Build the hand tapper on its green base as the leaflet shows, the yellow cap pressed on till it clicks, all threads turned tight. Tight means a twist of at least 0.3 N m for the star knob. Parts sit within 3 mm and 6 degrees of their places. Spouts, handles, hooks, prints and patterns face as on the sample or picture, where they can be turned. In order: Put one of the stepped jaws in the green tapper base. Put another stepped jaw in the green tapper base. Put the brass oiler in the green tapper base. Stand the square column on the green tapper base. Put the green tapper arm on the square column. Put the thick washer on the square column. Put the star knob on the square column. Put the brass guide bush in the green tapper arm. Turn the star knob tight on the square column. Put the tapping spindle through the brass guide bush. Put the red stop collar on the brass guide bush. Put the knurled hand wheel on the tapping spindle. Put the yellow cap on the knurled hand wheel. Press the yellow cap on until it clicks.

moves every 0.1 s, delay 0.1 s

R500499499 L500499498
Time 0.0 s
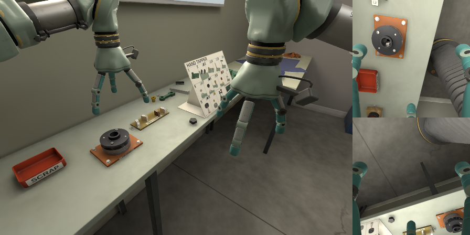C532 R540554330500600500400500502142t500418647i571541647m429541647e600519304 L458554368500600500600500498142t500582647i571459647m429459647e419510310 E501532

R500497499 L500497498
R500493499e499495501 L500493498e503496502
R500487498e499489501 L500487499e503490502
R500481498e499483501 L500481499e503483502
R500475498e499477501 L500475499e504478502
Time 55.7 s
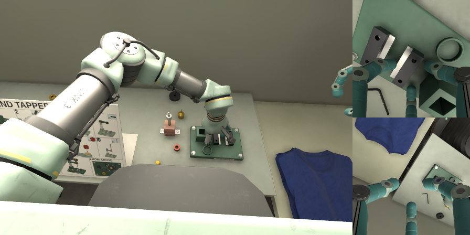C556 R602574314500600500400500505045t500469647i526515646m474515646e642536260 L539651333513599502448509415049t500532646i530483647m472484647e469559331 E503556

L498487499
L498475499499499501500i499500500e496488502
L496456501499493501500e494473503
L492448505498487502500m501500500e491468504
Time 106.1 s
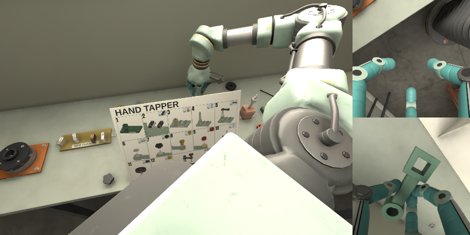C554 R526629380499600500410499456010t500474646i505504646m495504646e590549350 L389583253500600500598500519059t500537646i532482647m467481647e372524184 E458554

R544483501500524500500
R544483501500524499500
R544483501500524499500
R544483501500523499500
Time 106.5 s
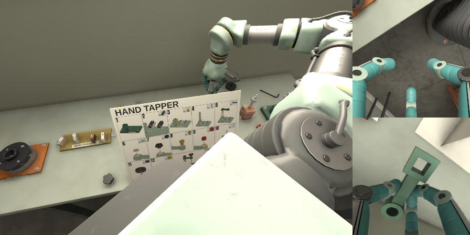C554 R541624381499600500402499482010t500474646i505504646m495504646e601551341 L389583253500600500598500519059t500537646i532482647m467481647e372524184 E458554

R543482501500524500500
R543482500500524500500
R544483500500524500500
R544484500500523499500
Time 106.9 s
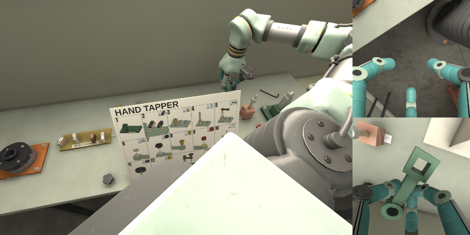C554 R556618382499600500401499510010t500474646i505504646m495504646e609553333 L389583253500600500598500519059t500537646i532482647m467481647e371524184 E458554

R545484501500523499500e516508478
R544485501500523499500
R544486501500524500500
R545488501500524500500
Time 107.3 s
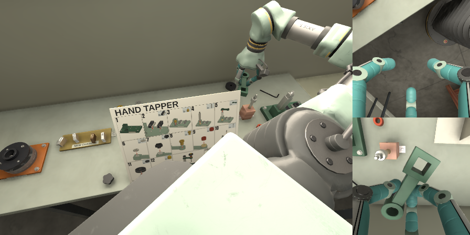C554 R571614382499600500407499536010t500474646i505504646m495504646e614556325 L389583253500600500598500519059t500537646i532482647m467481647e371524184 E458554

R546489501500524500500
R546491501500524499500
R546492500500524499500
R545494500500523500500e506504489
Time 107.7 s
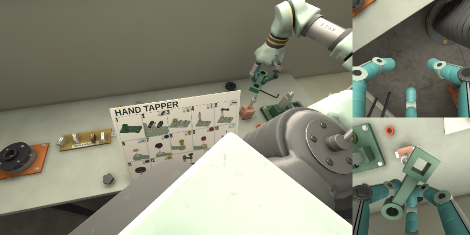C554 R586611383499600500421499561010t500474646i505504646m495504646e618556319 L389583253500600500598500519059t500537646i532482647m467481647e371524184 E458554

R546495501500523500500
R546496501500523500500
R546497501500524499500
R546498501500524499500
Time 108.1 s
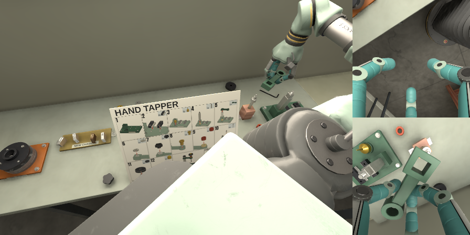C554 R601610384499600500440499580010t500474646i505504646m495504646e619557316 L389583253500600500598500519059t500537646i532482647m467481647e371524184 E458554

R545500500500524500500
R540502500500524500500
R533503500500523500500
R522505500500519499500e498507503
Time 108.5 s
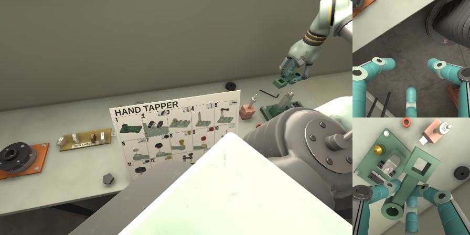C554 R616611385499600500464500593010t500474646i505504646m495504646e620558314 L389583253500600500598500519059t500537646i532482647m467481647e371524184 E458554

R513505499500515499500e498508503
R505503499500509499500e498507503
Re499502501
hold
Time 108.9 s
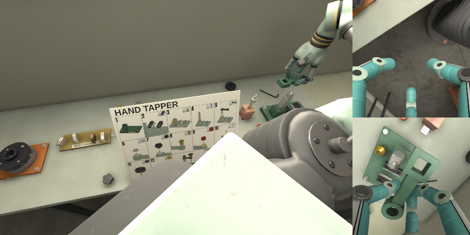C554 R620613385500600500480500598010t500474646i505504646m495504646e620560315 L388583253500600500598500519059t500537646i532482647m467481647e371524184 E458554

hold
hold
R500498498
hold
R499498497
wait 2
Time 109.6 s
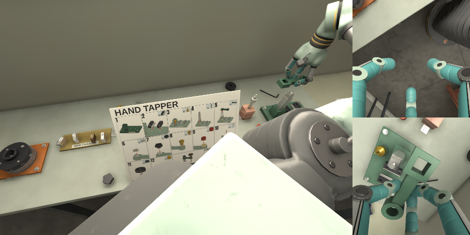C554 R620613385500600500481500598010t500474646i505504646m495504646e620560314 L389583253500600500598500519059t500537646i532482647m467481647e371524184 E458554

hold
R506498494
R512499489499501499500
R517499485
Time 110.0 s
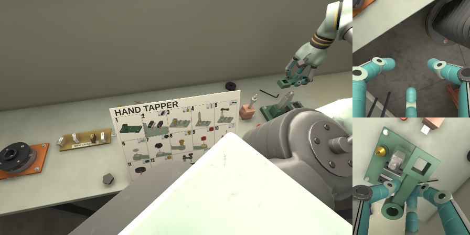C554 R622613384500600500481500598010t500474646i505504646m495504646e620560313 L389583253500600500598500519059t500537646i532482647m467481647e371524184 E458554

R518499484499501499500
R518499484499501499500
R517500486
R512506489499500499500
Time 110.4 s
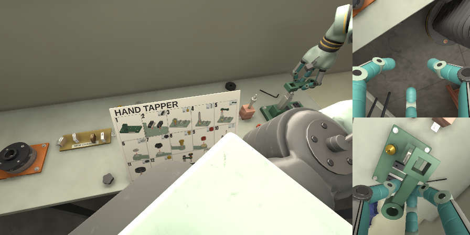C554 R628614379501600498482502598010t500474646i505504646m495504646e622559310 L389583253500600500598500519059t500537646i532482647m467481647e371524184 E458554

R506512494499500499500
R501513497
R500509499
R500506499
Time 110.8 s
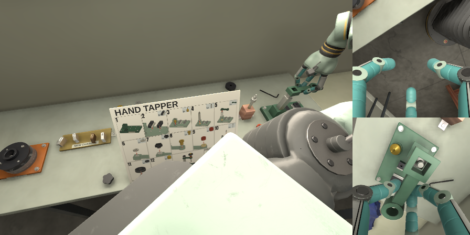C554 R629618378502600497482503598010t500474646i505504646m495504646e622561309 L388583253500600500598500519059t500537646i532482647m467481647e371524184 E458554

R500505498
R500506498
R500506498
R500506498i478486483
